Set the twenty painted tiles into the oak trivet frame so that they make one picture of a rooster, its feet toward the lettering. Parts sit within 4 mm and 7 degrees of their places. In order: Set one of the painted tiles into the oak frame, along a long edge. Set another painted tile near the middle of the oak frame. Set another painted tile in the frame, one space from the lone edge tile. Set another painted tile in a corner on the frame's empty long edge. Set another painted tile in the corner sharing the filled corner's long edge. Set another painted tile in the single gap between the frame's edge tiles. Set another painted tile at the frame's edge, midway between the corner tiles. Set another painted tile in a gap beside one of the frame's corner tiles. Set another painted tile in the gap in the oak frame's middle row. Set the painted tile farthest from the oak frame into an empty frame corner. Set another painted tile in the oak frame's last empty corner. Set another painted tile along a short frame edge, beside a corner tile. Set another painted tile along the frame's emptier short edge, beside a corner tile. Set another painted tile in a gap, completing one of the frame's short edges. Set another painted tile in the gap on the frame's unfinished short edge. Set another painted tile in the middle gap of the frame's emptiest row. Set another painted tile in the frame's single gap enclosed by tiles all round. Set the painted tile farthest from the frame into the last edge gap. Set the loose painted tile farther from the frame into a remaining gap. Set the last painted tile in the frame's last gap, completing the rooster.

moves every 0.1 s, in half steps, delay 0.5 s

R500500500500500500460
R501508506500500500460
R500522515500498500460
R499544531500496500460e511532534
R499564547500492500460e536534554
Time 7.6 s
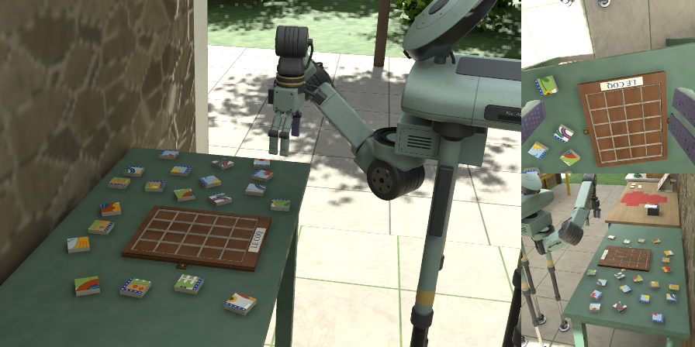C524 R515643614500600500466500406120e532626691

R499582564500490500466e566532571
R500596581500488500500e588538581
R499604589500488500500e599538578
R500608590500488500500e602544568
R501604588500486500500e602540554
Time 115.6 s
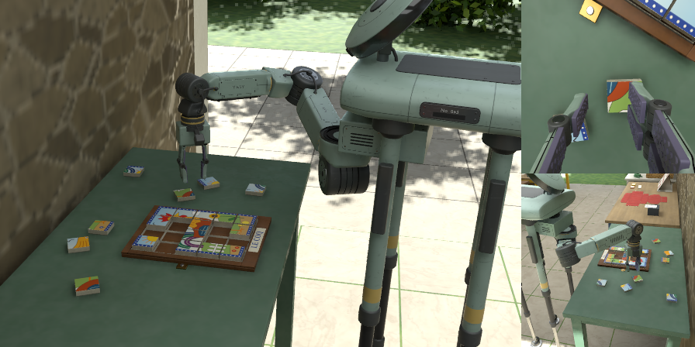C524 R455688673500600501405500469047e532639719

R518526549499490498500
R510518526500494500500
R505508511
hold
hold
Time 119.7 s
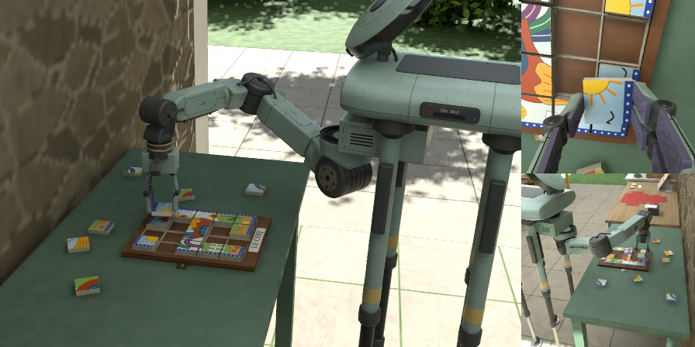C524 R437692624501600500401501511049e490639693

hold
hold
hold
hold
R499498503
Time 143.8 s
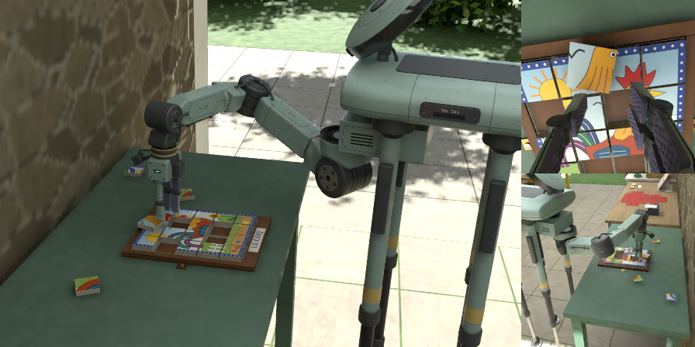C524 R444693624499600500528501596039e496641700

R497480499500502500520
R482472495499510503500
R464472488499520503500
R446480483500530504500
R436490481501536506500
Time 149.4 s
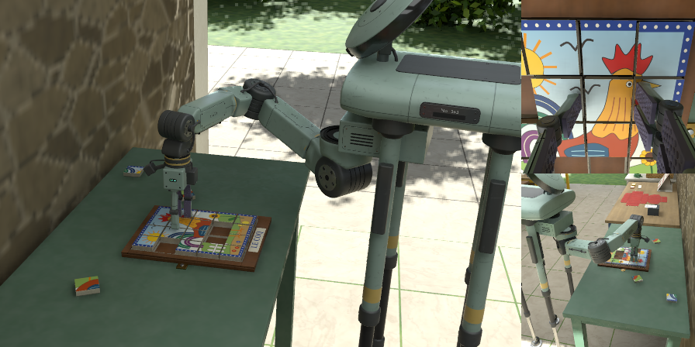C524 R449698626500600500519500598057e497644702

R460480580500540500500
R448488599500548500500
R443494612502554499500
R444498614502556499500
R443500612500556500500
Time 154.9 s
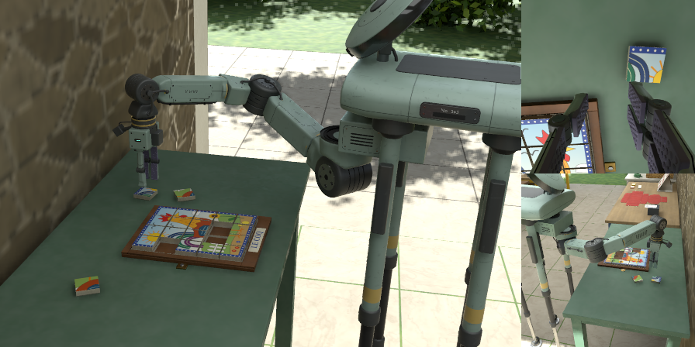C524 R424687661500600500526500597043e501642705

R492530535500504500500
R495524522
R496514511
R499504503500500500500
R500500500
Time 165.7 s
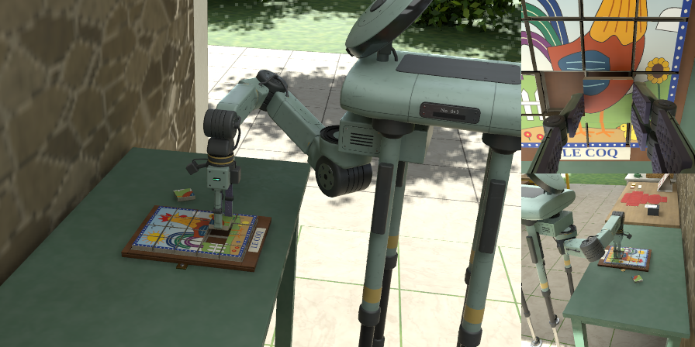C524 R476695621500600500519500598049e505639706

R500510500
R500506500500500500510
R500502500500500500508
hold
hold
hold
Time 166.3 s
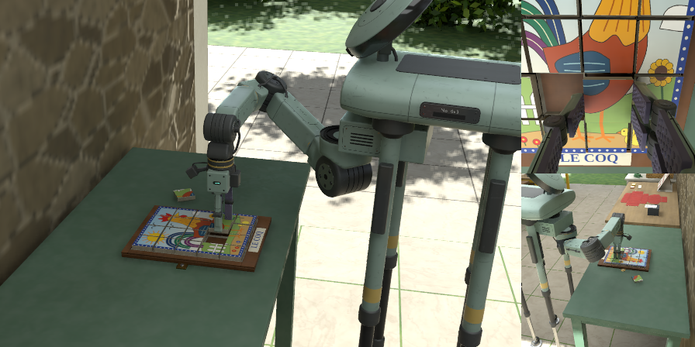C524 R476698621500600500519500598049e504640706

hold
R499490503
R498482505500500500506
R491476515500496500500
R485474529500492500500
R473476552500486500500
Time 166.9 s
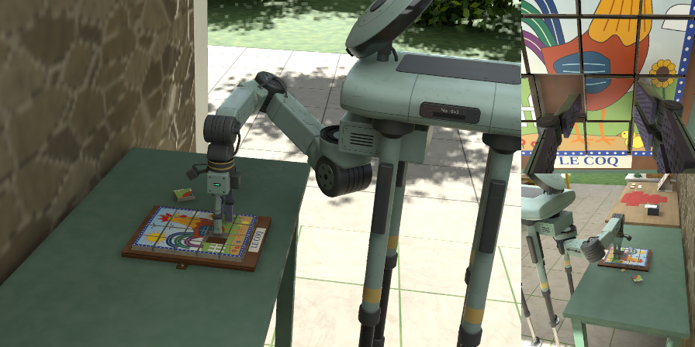C524 R476698621500600500519500598057e504640706

R462482570500480500500
R454490587500474500500
R450496593500472500500
R449504596500472500500e545512526
R448510599501472502500e542506520
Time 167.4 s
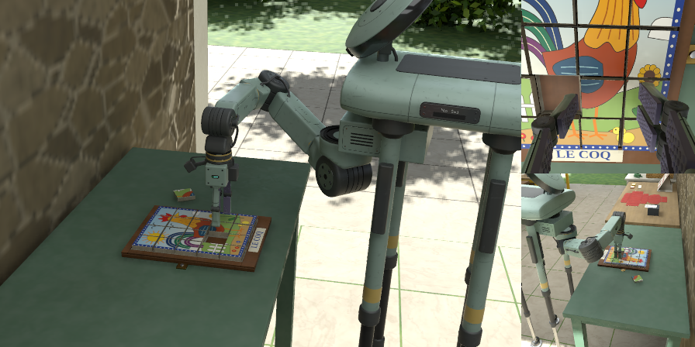C524 R473693625500600500515500599063e509641709

R448514599503472501500e533514518
R449520596503472501500e529500511
R454522583501476502500e523496507
R465518567501482502500
R474516545501488502500
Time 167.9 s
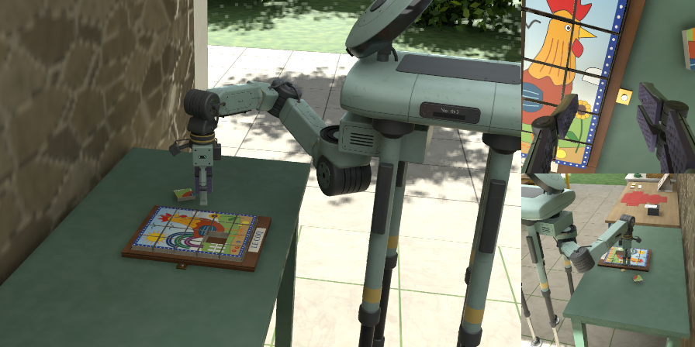C524 R461691650501600499490501599063e520648718

R484512527503492501500
R492506512
hold
R500500500
hold
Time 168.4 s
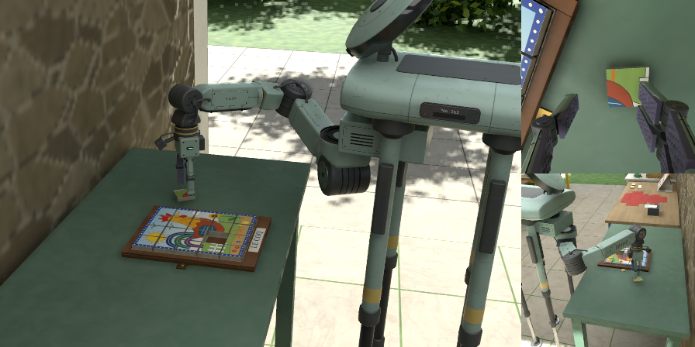C524 R449696672500600499469501595063e525650720

hold
R497508499
R497516499
R499518498
R499516498
R500512500
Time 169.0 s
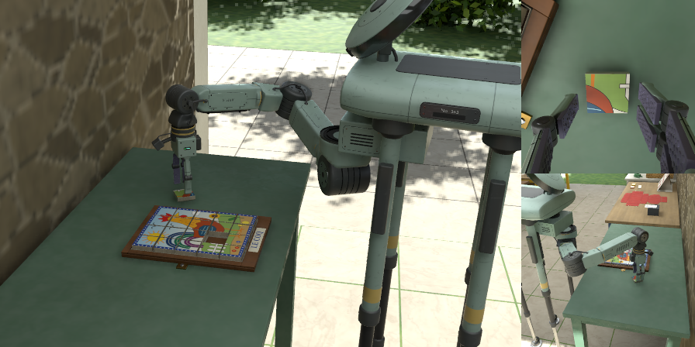C524 R448697675500600500466500594063e525650720

R500506500498500501480
R500504500
hold
R500502500
hold
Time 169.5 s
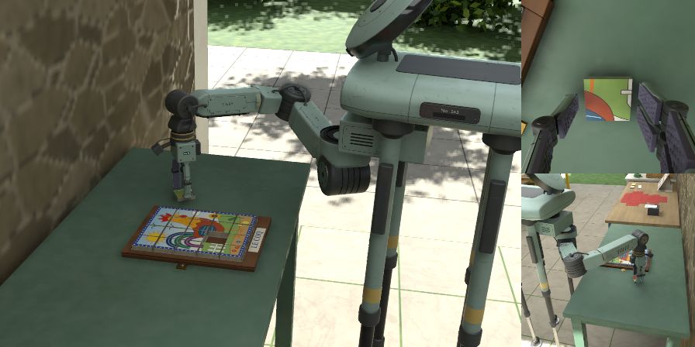C524 R448701674500600500466500594063e524652720

hold
R500486500500498500500
R501468497500496500490
R504456489500488500500
R508452479502476499500
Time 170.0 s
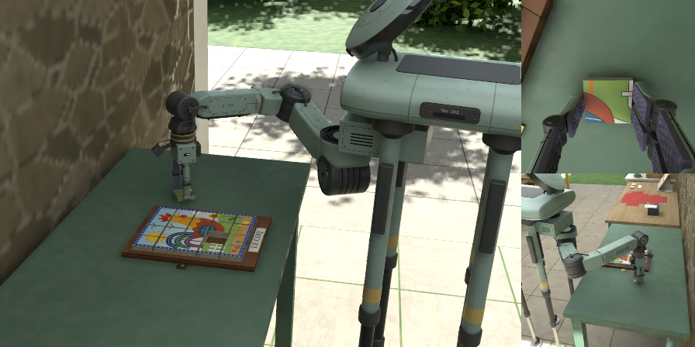C524 R448702674500600500466500594049e525653720

R515458465500460500500
R520470451500446500500e495468489
R522482442500436500500e490472487
R525490434500428500500e477494488
R526496433499424498500
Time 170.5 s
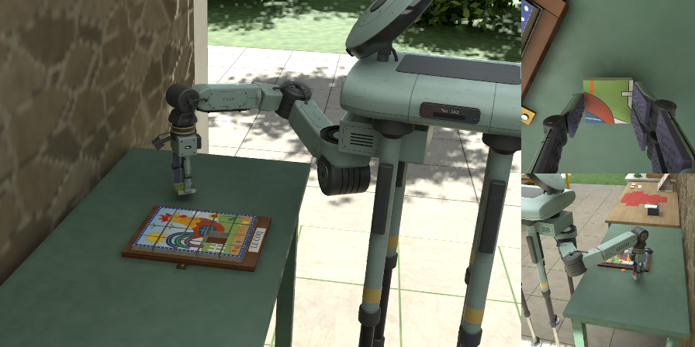C524 R448693672500600500457500590049e524649719

R527498435499424498500
R526500433500426500500e476490487
R528500432500424500500e476480482
R526500433500424500500e464496479
R526500433499422498500e456514481
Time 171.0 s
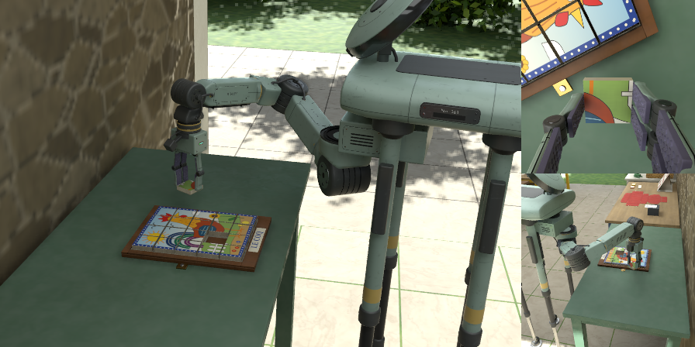C524 R455689656500600500412500548049e519646716

R525500434499426498500
R526500433497424499500e453512473
R526502433498424501500e464484470
R528508432500424500500e463482467
R526512433500426500500
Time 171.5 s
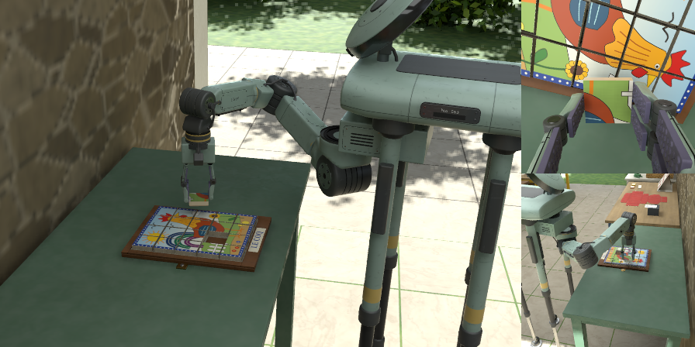C524 R462689638500600501402500478049e510645712

R525516436499428498500
R521518444499438498500
R517518455498448501500
R513514470498464501500
R509510481500478500500
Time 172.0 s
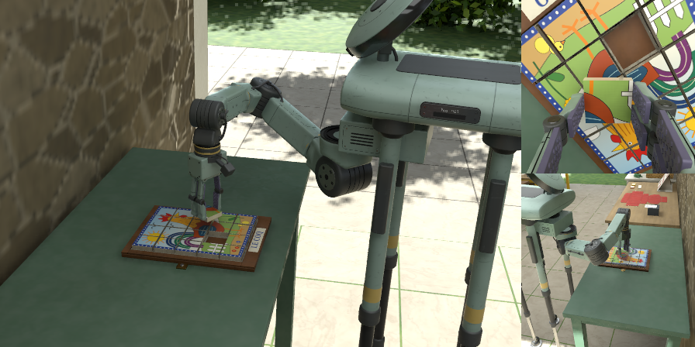C524 R469690619500600500441500419049e497645703

hold
hold
hold
hold
R500506500
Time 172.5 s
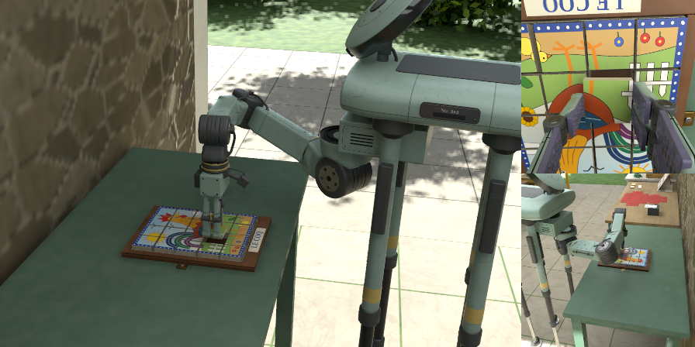C524 R473694608500600500481500402049e488649695

R500512500
R499516498
R499514498
R500510500
R500506500500500500510
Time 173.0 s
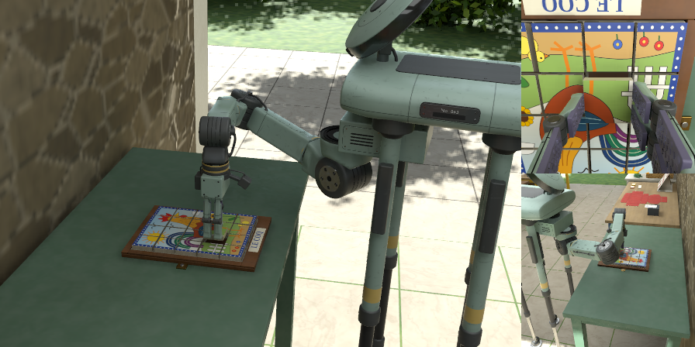C524 R473695608500600500481500402049e488650695

R500502500500500500508
hold
hold
hold
hold
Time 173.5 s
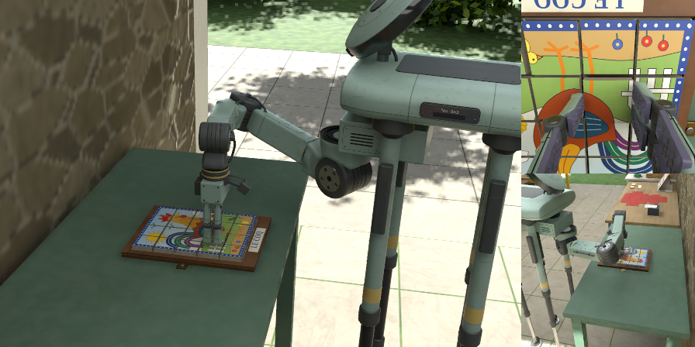C524 R473698607500600500481500402049e487651695

R500488500
R500472500500500500540
R502450499500500500540
R500432500500500500540
R500418500500500500540
R500414500500500500540
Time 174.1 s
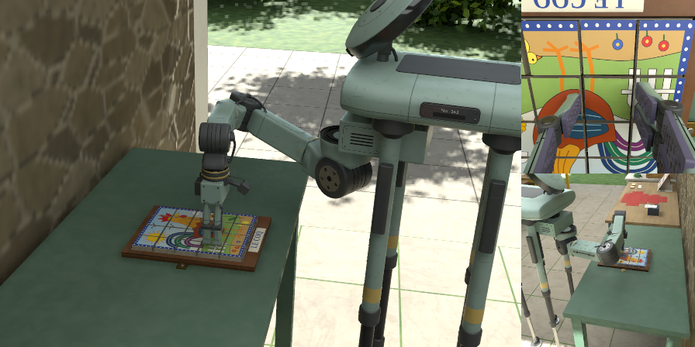C524 R473698607500600500481500402057e487651695

R500414500500500500540
R500422500500500500536
R501438502
R501454502
R500476500
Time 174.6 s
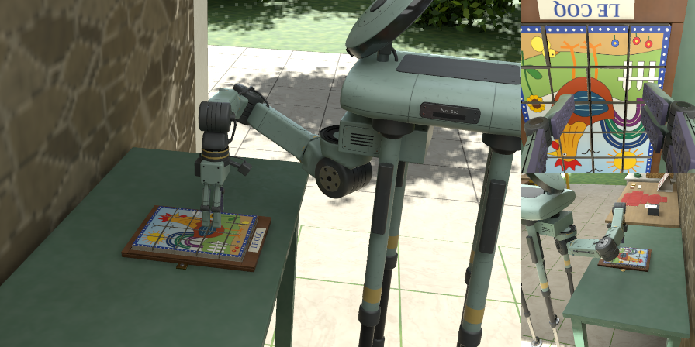C524 R473681607500600500481500402080e489642693

hold
hold
hold
hold
hold
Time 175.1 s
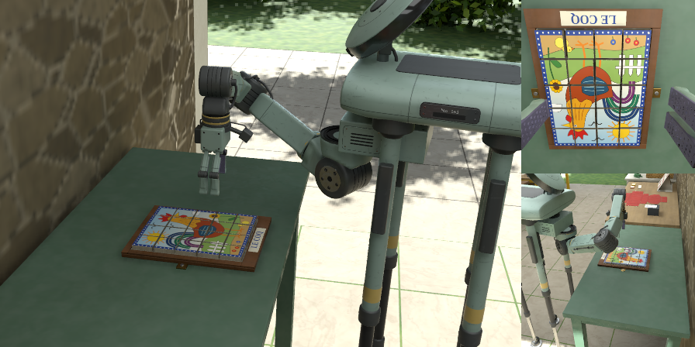C524 R473663608499600500481499402120e490635690

hold
hold
hold
hold
hold
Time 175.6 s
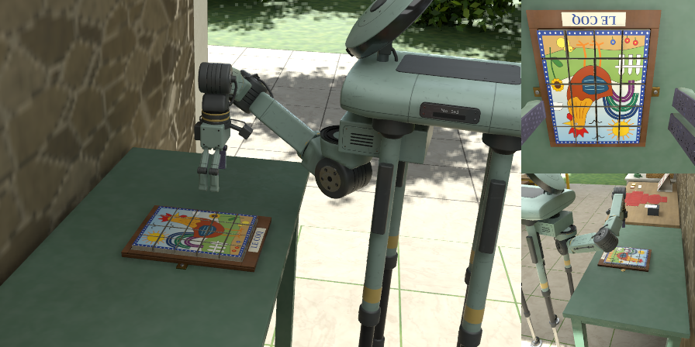C524 R473663608500600500481500402120e490635690

hold
hold
hold
hold
hold
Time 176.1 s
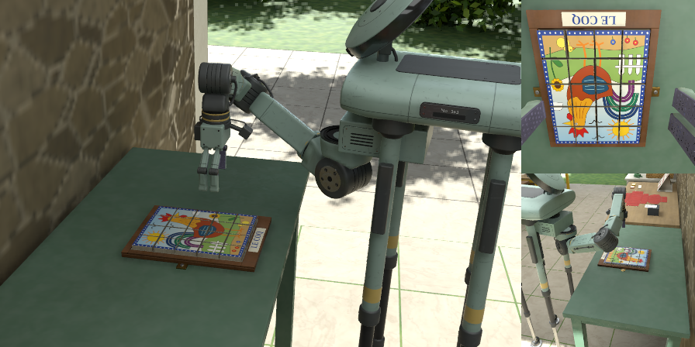C524 R473663608500600500481500402120e490635690

done
